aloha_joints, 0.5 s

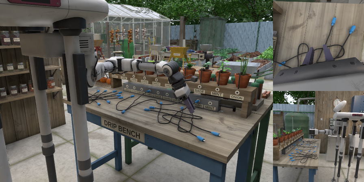R joints -28 89 89 121 -76 -64 -27, 631 -324 80, 19 -46 -87, -93 -36 -1, 31. Torso joints 611. Base. Camera -272 -782 438, 71 65 -26, 67 -74 -1
[-0.492, 1.562, 1.558, 2.120, -1.331, -1.123, -0.477, 0.29, 0.611, 0.000, 0.000, 0.000]

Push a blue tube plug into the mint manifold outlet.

[-0.275, 1.485, 1.567, 2.044, -1.530, -1.095, 0.083, 0.29, 0.616, 0.000, 0.000, 0.000]
